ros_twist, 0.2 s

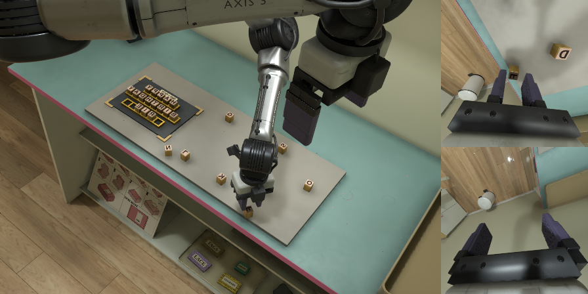R 607 6 688, 0 0 -100, 0 100 0, 94. L 358 206 68, 0 0 -100, 41 91 0, 31. Base. Camera 825 -394 1082, -47 48 -74, 67 74 6

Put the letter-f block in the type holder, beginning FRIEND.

right_twist: {linear: {x: 0.000, y: 0.000, z: 0.000}, angular: {x: 0.00, y: 0.00, z: 0.00}}
right_gripper: {position: 0.094}
left_twist: {linear: {x: -0.004, y: -0.004, z: -0.041}, angular: {x: 0.00, y: 0.00, z: -0.04}}
left_gripper: {position: 0.031}
cmd_vel: {linear: {x: 0.000, y: 0.000}, angular: {z: 0.00}}
